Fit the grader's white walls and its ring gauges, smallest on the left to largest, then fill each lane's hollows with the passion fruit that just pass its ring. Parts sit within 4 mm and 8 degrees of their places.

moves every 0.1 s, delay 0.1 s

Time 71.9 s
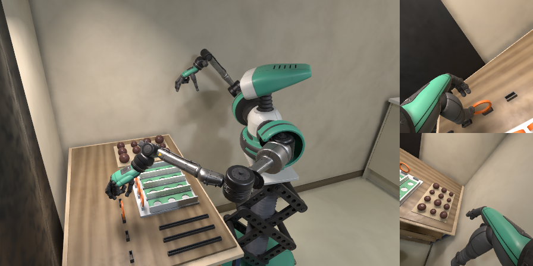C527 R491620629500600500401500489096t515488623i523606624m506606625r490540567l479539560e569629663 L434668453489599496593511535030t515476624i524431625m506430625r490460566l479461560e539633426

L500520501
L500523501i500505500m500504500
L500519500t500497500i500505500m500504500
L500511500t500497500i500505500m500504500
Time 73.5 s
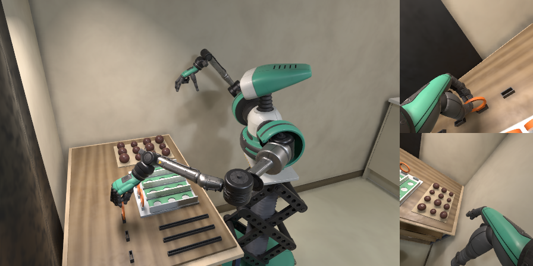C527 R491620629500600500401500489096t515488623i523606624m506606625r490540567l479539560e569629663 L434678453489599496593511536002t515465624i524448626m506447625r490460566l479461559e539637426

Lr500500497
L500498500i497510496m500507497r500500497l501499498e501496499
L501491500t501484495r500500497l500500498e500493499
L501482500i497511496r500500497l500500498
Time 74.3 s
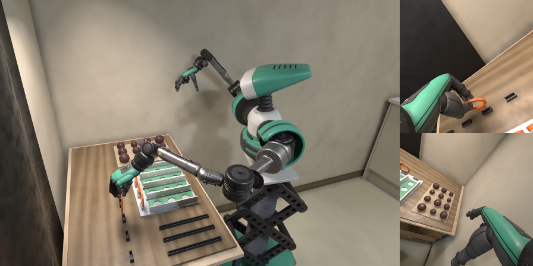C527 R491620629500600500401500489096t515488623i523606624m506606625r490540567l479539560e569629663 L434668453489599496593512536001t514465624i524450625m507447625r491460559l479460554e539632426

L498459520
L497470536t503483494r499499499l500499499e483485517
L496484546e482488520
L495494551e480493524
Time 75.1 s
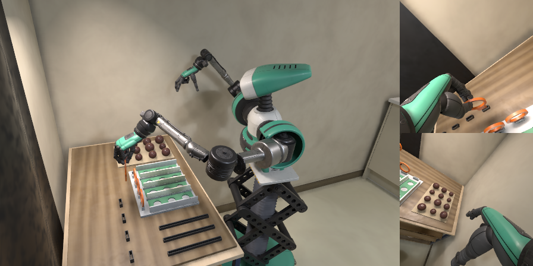C527 R491620629500600500401500489096t515488623i523606624m506606625r490540567l479539560e569629663 L432650486490599496593511536001t515464624i524449625m507447625r490458556l478458551e526624442

L496500553
L496500552
L496507549500499501500
L496515544
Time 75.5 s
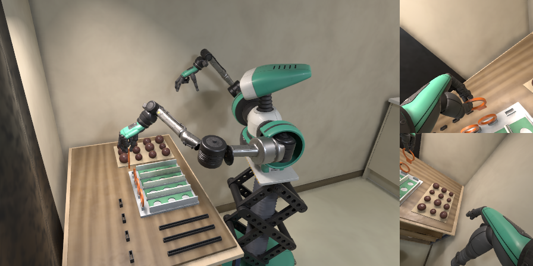C527 R491620629500600500401500489096t515488623i523606624m506606625r490540567l479539560e569629663 L430650509489599496593511536001t515464624i524449625m507447625r490458556l478458551e518623458

L497526533
L498534521t504483494i497510496m499506497r500499499e497512515
L499534510e499512506
L500526504
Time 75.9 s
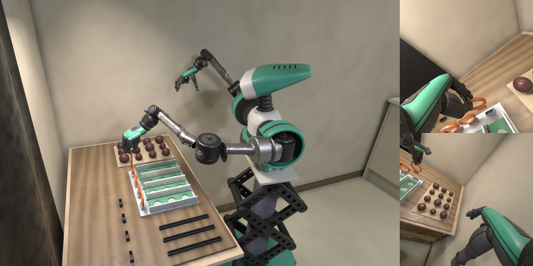C527 R491620630500600500401500489096t515488623i523606624m506606625r490540567l479539560e569629663 L429662522489599496592512537001t515464624i523449626m506447625r490457556l478458551e516626470

L501515501
L500504500
hold
hold
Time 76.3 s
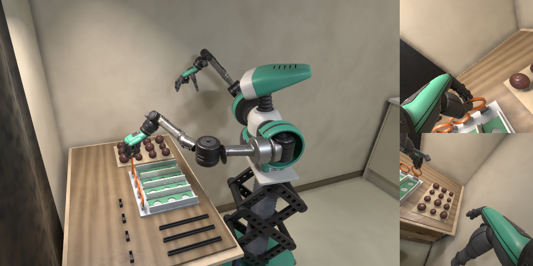C527 R491620629500600500401500489096t515488623i523606624m506606625r490540567l479539560e569629663 L429668523489599496592512537001t515464624i523449626m506447625r490457556l478458551e516630471

hold
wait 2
L499502499503497497500
L497504499505493494500
L498503499504495496500
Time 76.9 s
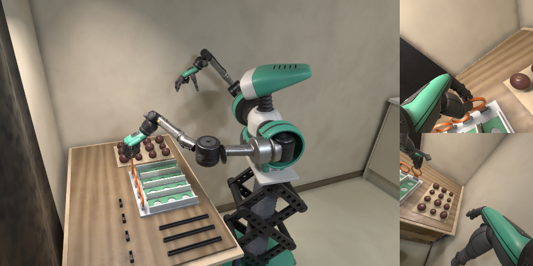C527 R491620629500600500401500489096t515488623i523606624m506606625r490540567l479539560e569629663 L428669522492600499591508540001t515464624i523449626m506447625r490457556l478458551e515630471

hold
hold
L500499500
hold
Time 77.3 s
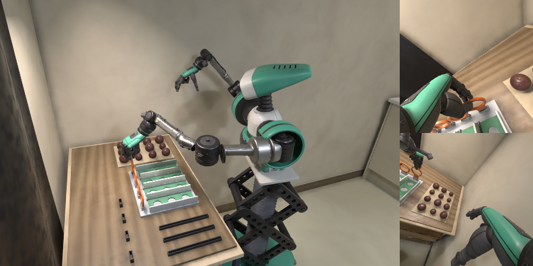C527 R491620629500600500401500489096t515488623i523606624m506606625r490540567l479539560e569629663 L428669522494600501590505543001t515464624i523449626m506447625r490457556l478458551e515630473

hold
hold
L500500500499499500500
L500502500498499500500
L500504501
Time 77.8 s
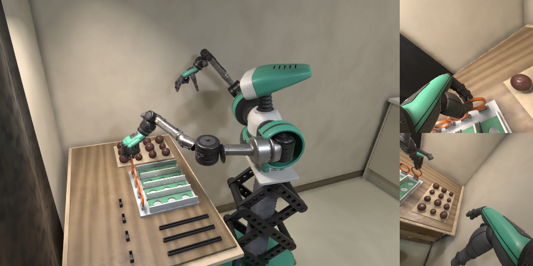C527 R491620629500600500401500489096t515488623i523606624m506606625r490540567l479539560e569629663 L428669522494600500590505544001t515464624i523449626m506447625r490457556l478458551e515630474

L500505501
L500505500
L500505499
L501505499
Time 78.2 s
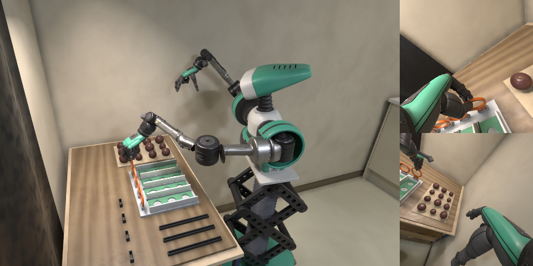C527 R491620629500600500401500489096t515488623i523606624m506606625r490540567l479539560e569629663 L428672523494600499590506544001t515464624i523449626m506447625r490457556l478458551e515631475

L501505500
L500505501
L500505501
L500505500
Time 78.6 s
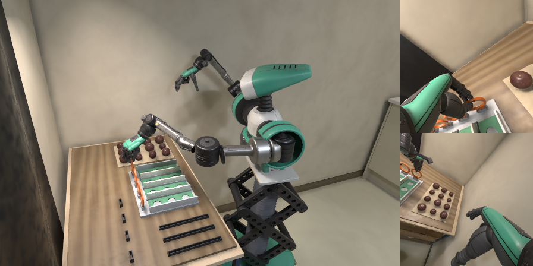C527 R491620629500600500401500489096t515488623i523606624m506606625r490540567l479539560e569629663 L428674523494600499590506544001t515464624i523449626m506447625r490457556l478458551e515632475

L500505499
hold
L501502500
hold
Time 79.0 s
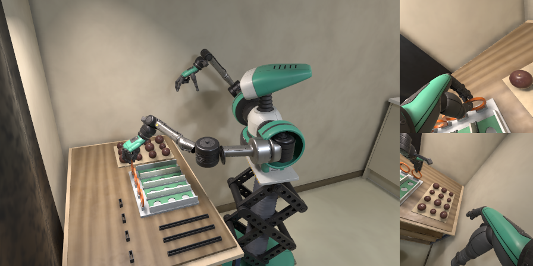C527 R491620629500600500401500489096t515488623i523606624m506606625r490540567l479539560e569629663 L428675523494600499590506543001t515464624i523449626m506447625r490457556l478458551e515633475

Li497511495m499505498
Rt500502500i500495501m500498500 Lt503486495i498510496m500504498
R492500496500495501500t500507501i500490501m500493500 Lt501494498i499504498m500502499
R482499491499489501500t500512501i501486501m500488500 L500503499t500501500i500499500m501500500
R474499487499484501500t500514501i501489500m500488500 Lt500501500m500499500
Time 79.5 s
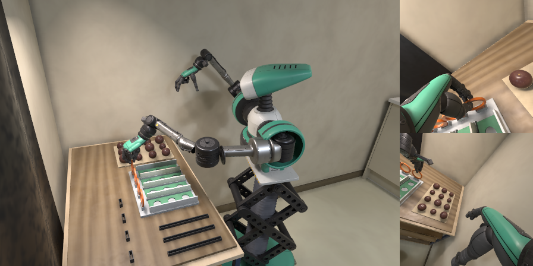C527 R490620629500600500401500486096t515490623i523600625m506604625r490540567l479539560e569628663 L428675523494600499590506544001t515465624i524449626m506447625r490457556l478458551e515633475

R471500485499482502500i500496500m500490500 Lt500501500i500498500m500498500
R470500485499482502500t500502500i500498500m500495500 Lt500502500i500498500m500497500
R471499485499482502500t500501500i500498500m500499500 Lt500501500m500498500
R472499485499482502500t500506500i500496500m500497500r500501498l500500499 L503492497500501500500t500506500i500491500m500492500r500501502l500501501
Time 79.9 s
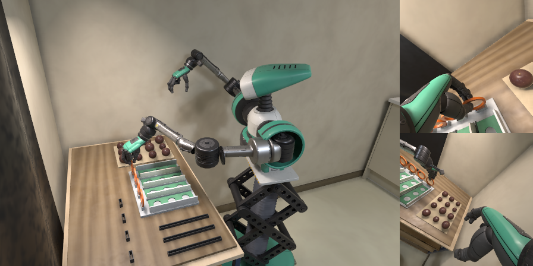C527 R479620624498600498407498465072t515504625i524590626m506591625r490540567l479539560e561623662 L428676522494600499590506544005t515467624i523447626m506446625r490457556l478458551e515633474

R472500485499482502500t500501500i500501500m500499500r500501499l501500500 L507484491500502500500t500511500i500486500m500487500r500502506l501502505
R471500485499482503500i500501500 L515484477500505500500t500515500i500482500m500483500r500501504l500502503e506493463
R471501485498482503500t500498500r500500501 L525491463500508500500t500517500i500480500m500482501r500503504l501502506e513497445
R472507484498482502500 L531495454500509500500t500518500i501481500m500482501r500501505e521501437
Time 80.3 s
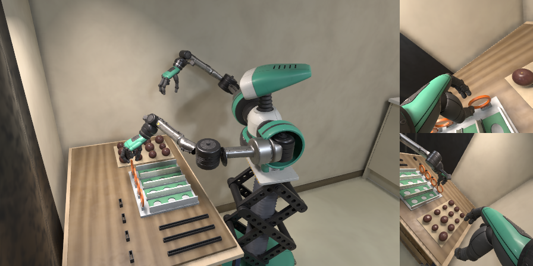C527 R466620618497600496420495441068t515506625i524589626m506589625r490540565l479539559e551617658 L430672520494600499591506541023t515475625i523436626m507435625r490459559l478459554e516631466

R473514485499482502500e479488487 L532496453500510500500t500516500i501483500m500484500l501501504e527502440
R478526489500487502500e487494492 L532497454500511500500t500509500r500499503l500500502e532502444
R486535494500492502500e497501499 L532497454500512500500t500503500r500500502e538501446
R494543498e505507504 L533498454500513500500r500500501
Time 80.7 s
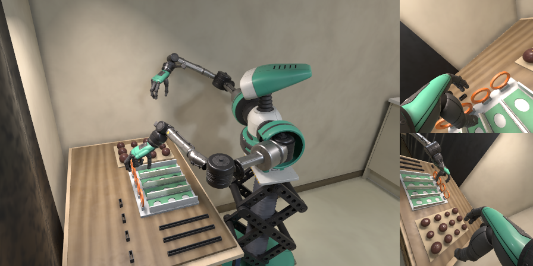C527 R454625611496600493438492422070t515504625i524589626m506589625r490540566l479539560e542612653 L442670501492600499596508528067t515495625i524413626m507413625r490460565l479461559e527632440

R498543499e509508506 L533499454500514500500
R500544499e508509506 L532499453500515500500
R500544499e507510505 L532500453499515500500
R500544500e504507503 L531499454499515500500
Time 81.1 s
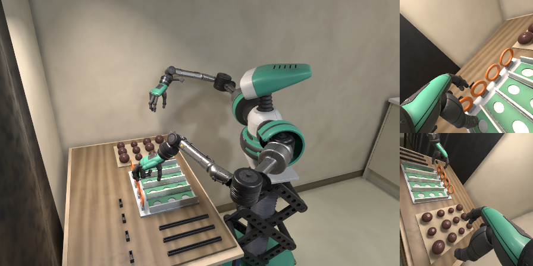C527 R451646610495600493442492419070t515504625i524589626m506589625r490540566l479539560e544615655 L457669478491600500599509506070t514496625i524410626m507411625r490460566l479461559e547632420

R499544500e503505502 L531500454500514500500
R499544499e500506501 L530500455500512500500
R499543499e500504500 L529501456500510501500
R500539500e498502499 L528503459500507500500
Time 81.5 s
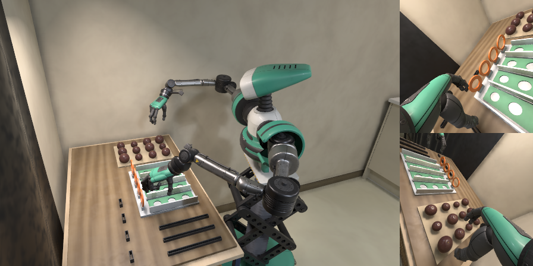C527 R451665610495600493442492419070t515504625i524589626m506589625r490540566l479539560e545618656 L470669458490599501598510485070t514496625i524410626m507411625r490460566l479461559e571630409

R500531500e496501498 L526504461500504500500
R500519500e498501499 L525505462
Re500501500 L525506463500501499500
R500500500 L522505468
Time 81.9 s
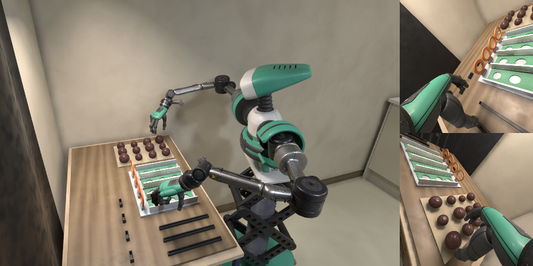C527 R451679610495600493442492419070t515504625i524589626m506589625r490540566l479539560e544619656 L481671441489599502597511478070t515496625i524410626m507411625r490460566l479461559e590628407

L518504473
L511502483
L504501494
L500501500500500500500
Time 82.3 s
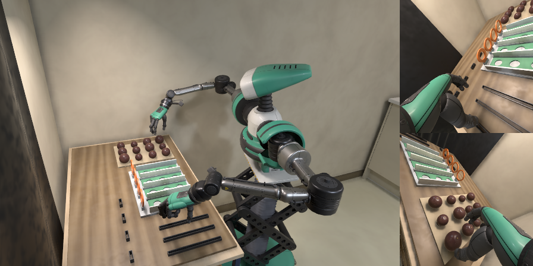C527 R451679610495600493442492419070t515504625i524589626m506589625r490540566l479539560e544619656 L489672429490599502597511478070t514496625i524410626m507411625r490460566l479461559e600626408

hold
R500500500
R500508500
R500518500499500500500t500501500i500499500m501498500
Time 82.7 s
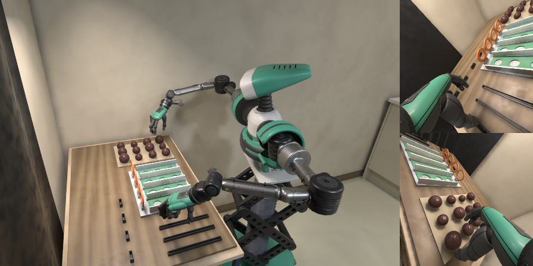C527 R450679610495600493442492419070t515504625i524589626m506589625r490540566l479539560e544619656 L489673429490599502597511478070t514496625i524410626m507411625r490460566l479461559e600626408

R500525501m501499500 L500499500
R499526501t500506500i500497500m500497500r500500498l500500499
R499523500t500503500i500497500m500496500r500500499l499500500e493500497
R500519499t500504500i500496500m500495500r500500501e493497497
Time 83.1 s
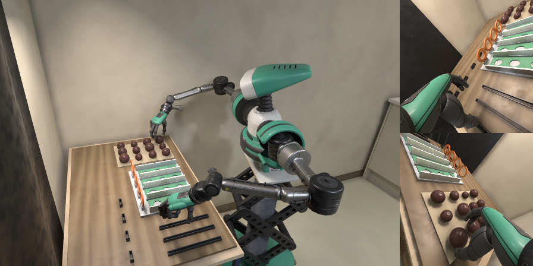C527 R450689610495600492442491419067t515506625i524588626m507588625r490540566l479539560e542621655 L489672429490599502597511478070t514496625i524410626m507411625r490460566l479461559e600626408

R501511500t500504500i500495500m500495500r500500501e496497498
R501505501i500495500m500495500l501500500
Rt500504500i500495500m500495500
Rt500499500i500495500m500495500
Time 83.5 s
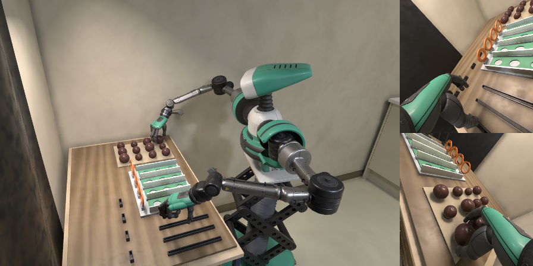C527 R451694610495600493442491419057t515510625i524583626m506582625r490540566l478539560e541620654 L489672429490599502597511478070t514496625i524410626m507411625r490460566l479461559e600626408

Ri500495500m500495500 L500500500
Ri500495500m500499500
Ri500495500m500501500
Ri500498500
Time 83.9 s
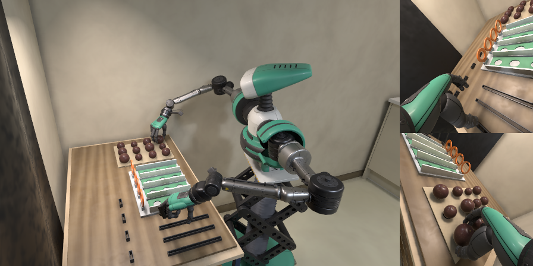C527 R450694610495600493442491419052t515509625i524576626m506577626r490540566l479539560e541620654 L489672429490599502597511478070t514496625i524410626m507411625r490460566l479461559e600626408

R500499499t500506500m500497500r500500499
R501489496t500511499i499497499m500494499r500500497l500500498
R503476492t501514499i499495499m500493498
R507466483500501500500t501512499i499494499r500500497l501500497
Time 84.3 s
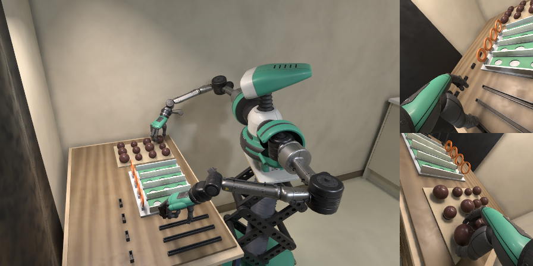C527 R451694610495600493442491419051t515510625i524576626m506577626r490540566l479539559e541619654 L489672429490599502597511478070t514496625i524410626m507411625r490460566l479461559e600626408

R510462472t501512499i500492499m500493499r500500497
R514470461500502500500r500500497l501501497
R517484453501503499500r500500497
R518493449500503499500
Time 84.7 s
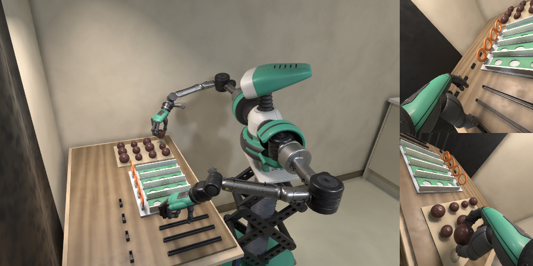C527 R454678598495600493440491420048t515512624i524574625m507575625r490540562l479539556e544615655 L489672429490599502597511478070t514496625i524410626m507411625r490460566l479461559e600626408

R518498448500503500500i499494499r500501497l500500498
R519500448500503500500e486473482
R519499447499503500500e483465474
R519499447499503500500t501512499r500501498l500501498
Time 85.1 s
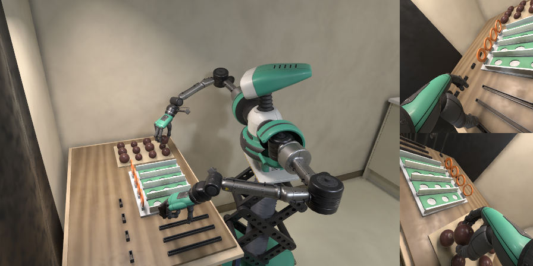C527 R462677576495600494437492423047t515512624i524574625m507574625r490541558l479540553e540605650 L489672429490599502597511478070t515496625i524410626m507411625r490460566l479461559e600626408

R518499448500503500500e481457457
R518503450500503499500e481467456
R518506452r499501499l500501499e480488467
R515509460e480508483
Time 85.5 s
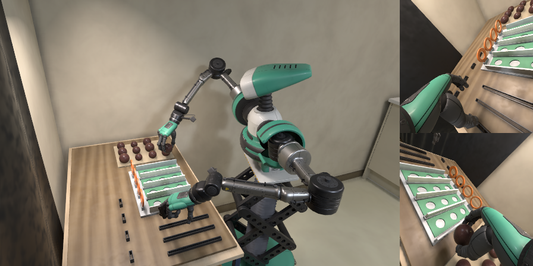C527 R469677553494600494434492425047t515512624i524574625m507574625r490542557l478541551e531588633 L489672429490599502597511478070t514496625i524410626m507411625r490460566l479461559e600626408

R510508470499501500500e482517493
R505505484
R502501494499501501500
hold
